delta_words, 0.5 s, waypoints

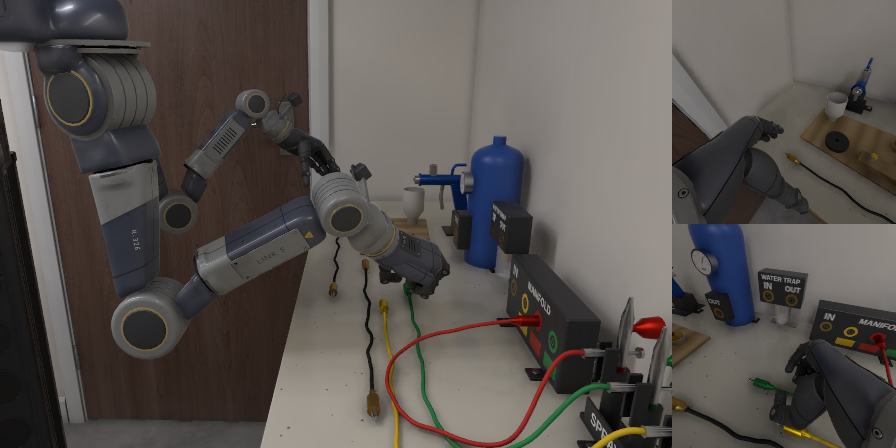R 123 344 790, 2 84 54, 100 0 -4, 17, tips 17 25 107, 17 69 107, 6 44 75, -10 41 66, -21 39 59. L -34 262 1238, 37 88 -29, -62 0 -79, 96, tips 15 12 123, 21 -106 124, 4 -106 125, -13 -107 122, -28 -104 102. Base. Camera 1179, 0 29 96, 100 0 0

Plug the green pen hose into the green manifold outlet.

R right 1 down 39 away 34 tipnear 7 ccw 1 open 1t499499500i500500500m500500500r500500500l501500499 L right 0 B500500500
